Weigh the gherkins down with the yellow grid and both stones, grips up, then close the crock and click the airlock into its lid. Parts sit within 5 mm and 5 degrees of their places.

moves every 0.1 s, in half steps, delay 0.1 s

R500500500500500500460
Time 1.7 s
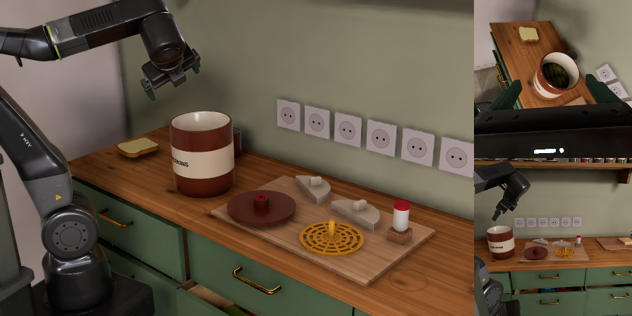C523 R461596586497561579585460535110e371554521

R510506494499504501460
R526514485498510504460
R548526473498518507460
R568538459500524508462
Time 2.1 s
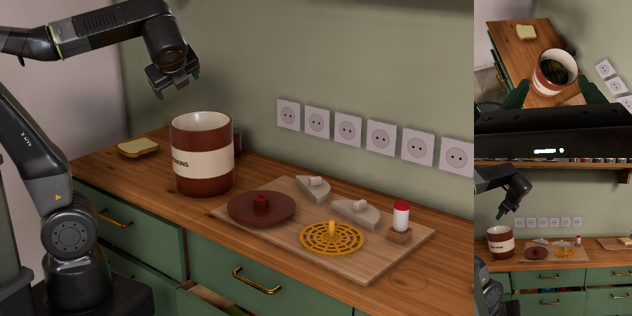C523 R465598584500562579587461531074e372554523

R581544449499528511500
R584546447498530513500
R584548447498532513500
R584550447498532513500
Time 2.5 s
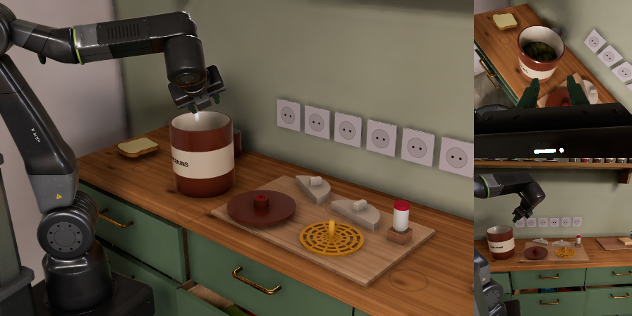C523 R481607573510563577594469512046e382551530

R584550447498532513500
R582550445497532511500
R581552447497534511500
R579554448497532511500
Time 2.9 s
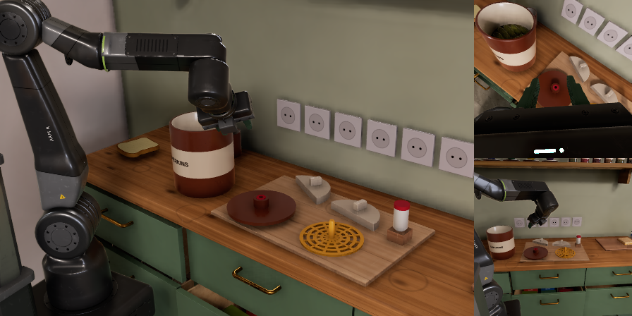C523 R499618561522565572597478490046e397549532

R579556448496532514500
R578556446496534514500
R577556448495534512500
R574558448495534512500
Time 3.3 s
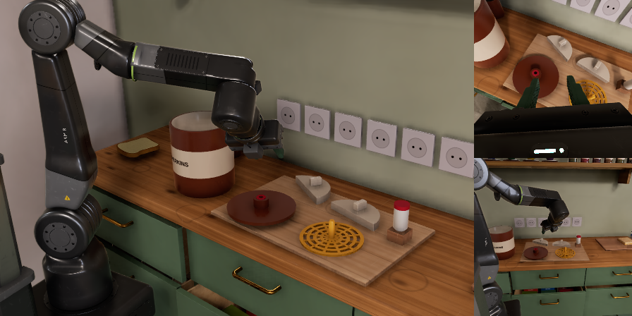C523 R516630550532570564594488467046e413549531

R575558449496532514500
R575558449496532514500
R575560455495532512500
R571562466494530514500
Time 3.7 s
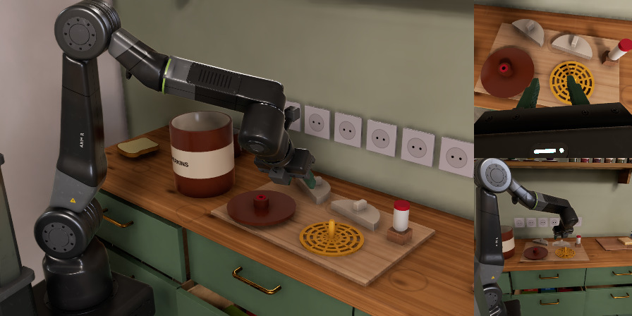C523 R533643538538575554584496446046e430551529

R560562486491522514500
R551558509488514513500
R534546520488506511500
R521532521490502506500
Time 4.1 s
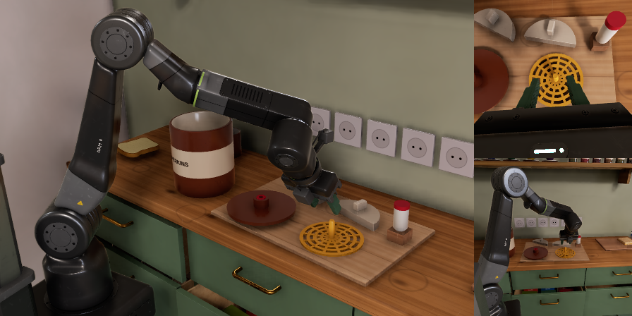C523 R545656536537582544576501435046e445557529

R509516513493502504500
R504504507
R499500501500500500500
hold
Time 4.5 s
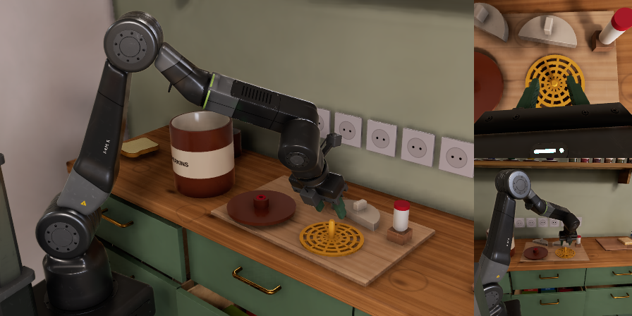C523 R548660539535585540575500434046e450559531

hold
R499506501
R499518501
R501530501
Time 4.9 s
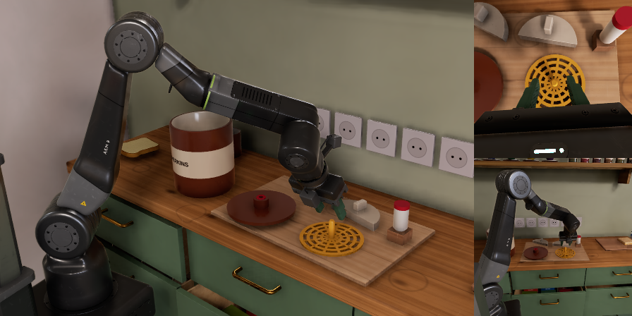C523 R548661539535585540576500434046e450559531

R503536503
R501534504
R501524504500500500460
R500512503500500500460
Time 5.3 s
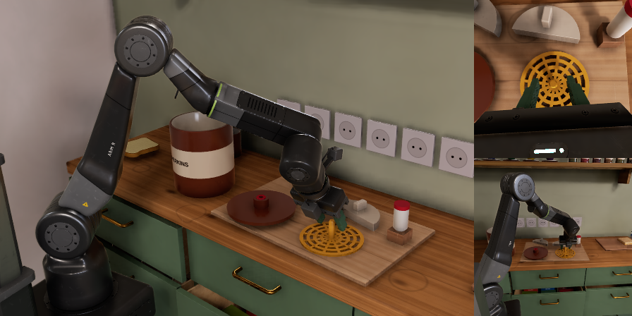C523 R548668539535585540576500435046e455561531

R499506501500500500460
R497502500500500500460
R497500500500500500479
hold
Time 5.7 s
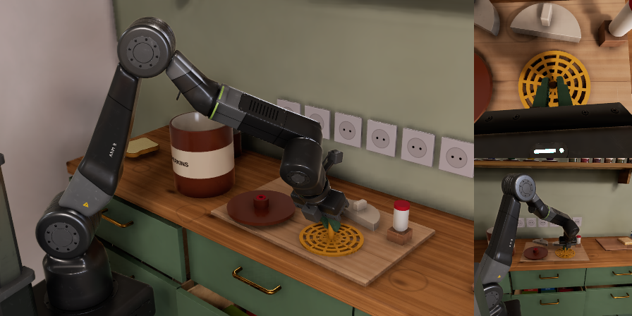C523 R549669540535585540576500435012e456562531

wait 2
R499496501
R499480501
R496456504
R484430515500494500500
R470416529500486500500
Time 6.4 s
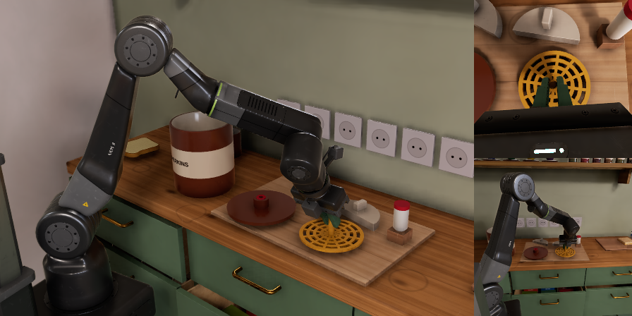C523 R548665540534585540576500435012e453560531

R456418547499480499500
R446424559500476500500
R438430563500472500500
R438432563500470500500
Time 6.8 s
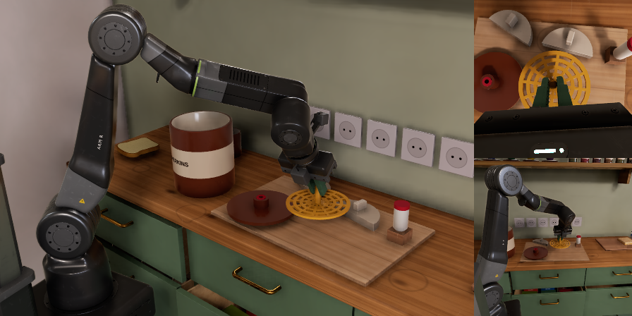C523 R540649549529585544583500445012e441555534

R437432564501472501500
R437434564501472501500
R434438567500470500500
R432444568500470500500
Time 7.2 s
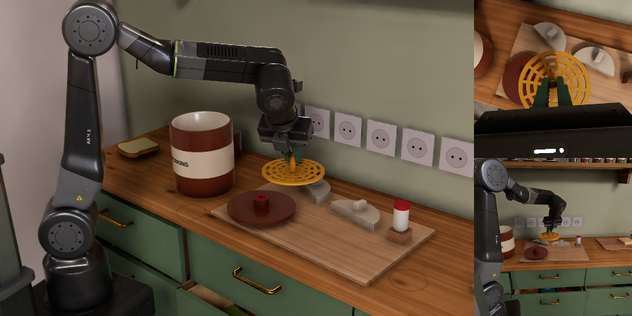C523 R527634562519585549593500463012e428551535

R429450571501472501500
R428454572503470500500
R426460576503470500500
R425468578500470500500
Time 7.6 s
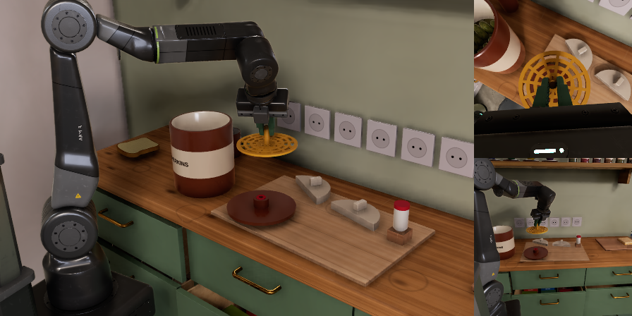C523 R513624577508585552599500484012e418549536

R423476576500470500500
R423482576501470501500
R422488578501472501500
R423494576500472500500
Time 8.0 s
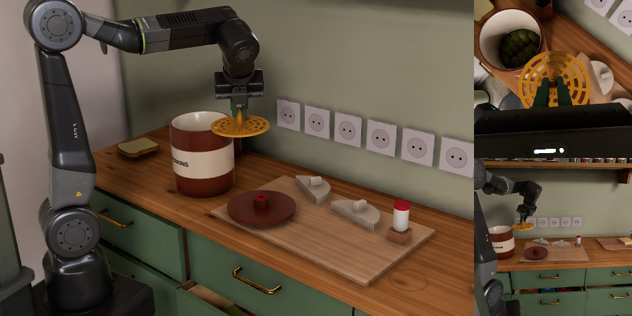C523 R497618594497585553600500506012e411549536

R429496571500474500500
R440498562501478501500
R455500546501484501500
R471500528501490501500
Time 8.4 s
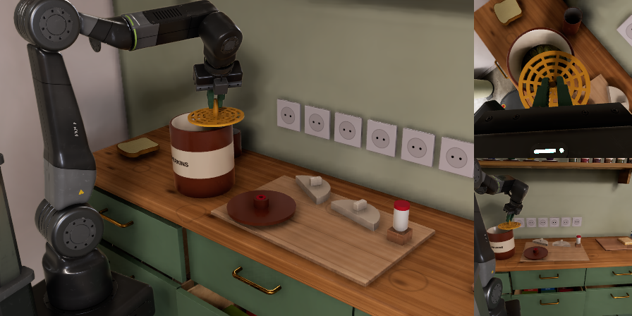C523 R482617609487585551597500525012e409548536

R485500513
hold
hold
hold
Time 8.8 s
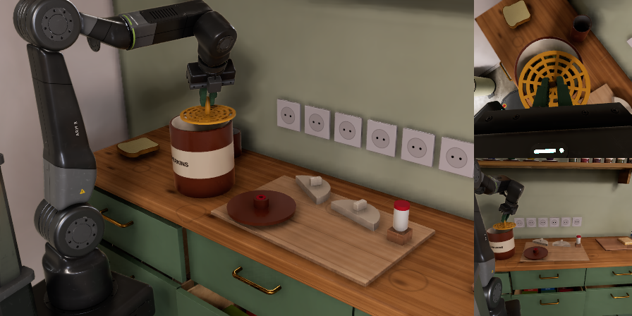C523 R478618613484585551596501529012e409548536

R489504515
R477510531
R471516539
R474520537
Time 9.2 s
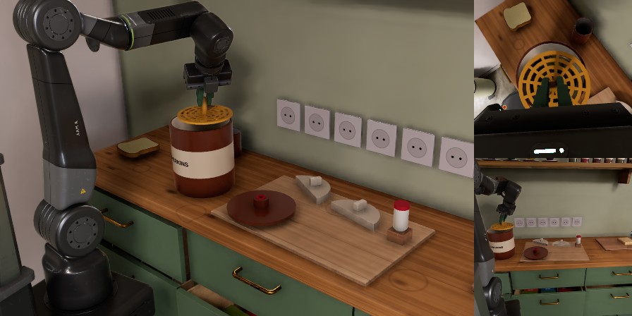C523 R475619617484585551596501529012e409549536

R484532525501500499500
R492546509
R497558500
R499560499
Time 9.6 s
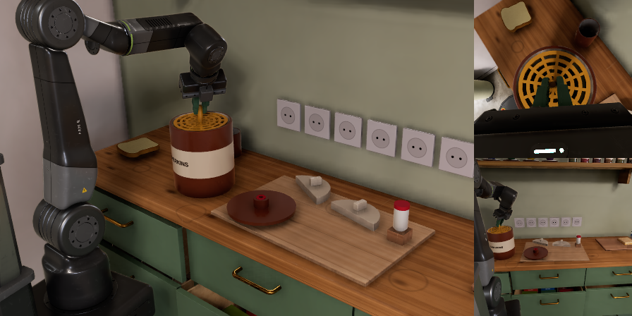C523 R472627621484585551596500529012e410549538

R500554500
R500546500
R499534499
R499524499
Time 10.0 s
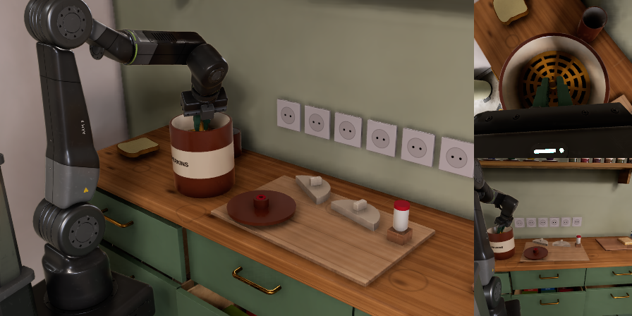C523 R472638621484584551596500529012e413549541

hold
R499502499500500500516
hold
hold
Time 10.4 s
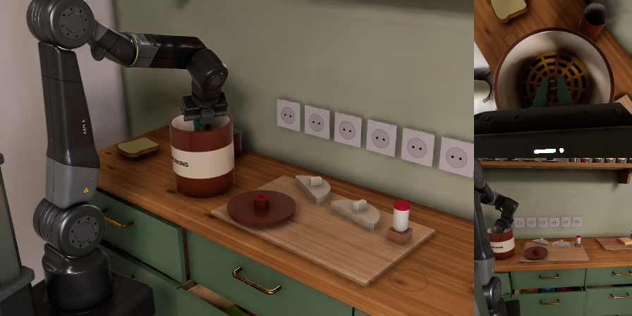C523 R472641621484585551596500529016e414549542

R500500500
hold
hold
R500478500
R501454499499498499500
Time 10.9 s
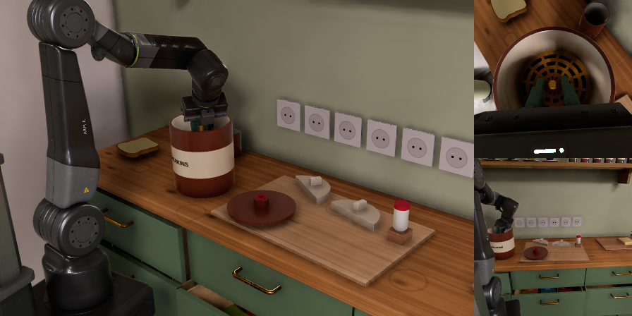C523 R472641621484585551596501529028e414549542

R509438492499494496500
R522438486499490493518
R541452474498482489500
R557472465495474483500
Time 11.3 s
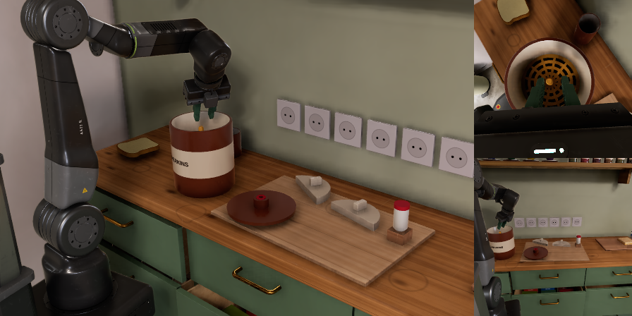C523 R476628619485586549594497534028e412549539

R566486460494470481500
R569492460494468481500
R569494460494468481500
R568498459494468481500
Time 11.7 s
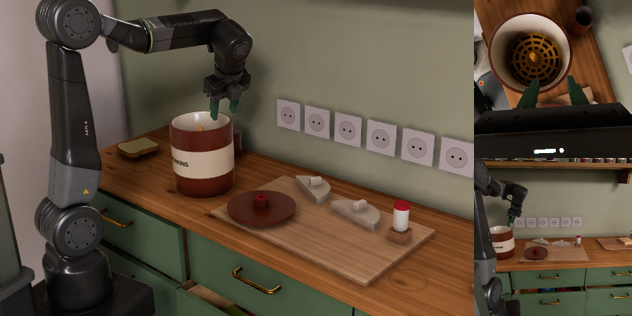C523 R490625611486589543583487555046e417550542

R566500460494468481500
R566504460494468481500
R563506460494466484500
R563510460494466484500
